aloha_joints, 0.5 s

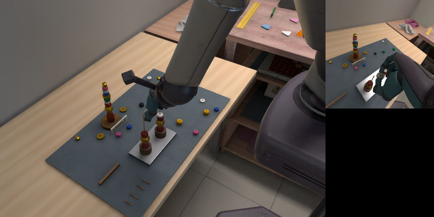R joints -56 44 -24 125 90 -23 11, 451 133 949, 28 19 -94, 55 -83 -1, 6, tips 18 31 107, 18 61 108, 6 44 66, -10 42 59, -22 41 53. Torso joints 800. Base. Camera 60 566 1512, 45 -58 -68, -79 -61 -1
[-0.981, 0.767, -0.411, 2.183, 1.571, -0.395, 0.195, 0.07, 0.018, 0.031, 0.107, 0.018, 0.061, 0.108, 0.006, 0.044, 0.066, -0.010, 0.042, 0.059, -0.022, 0.041, 0.053, 0.800, 0.000, 0.000, 0.000]

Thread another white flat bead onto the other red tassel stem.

[-0.963, 0.790, -0.394, 2.132, 1.628, -0.400, 0.132, 0.00, 0.018, 0.034, 0.105, 0.019, 0.057, 0.106, 0.006, 0.044, 0.066, -0.010, 0.042, 0.059, -0.021, 0.041, 0.053, 0.800, 0.000, 0.000, 0.000]
